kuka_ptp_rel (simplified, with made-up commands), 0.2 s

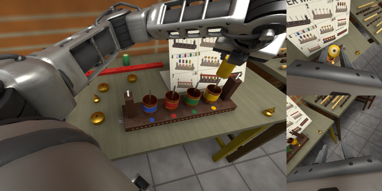R joints 89 93 -62 130 -95 71 32, 413 -339 1017, 70 10 -71, 15 -99 0, 43. L joints 89 21 -74 106 -133 101 80, 524 50 983, 71 7 -70, 10 -100 0, 35. Torso joints 297. Base. Head 38 47. Camera 103 50 1171, 54 43 -73, 62 -78 0

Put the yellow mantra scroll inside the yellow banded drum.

L: PTP_REL {A1 -0.54, A2 0.16, A3 -0.37, A4 0.54, A5 -0.48, A6 -0.13, A7 0.48}
L: GRIP(31.2)
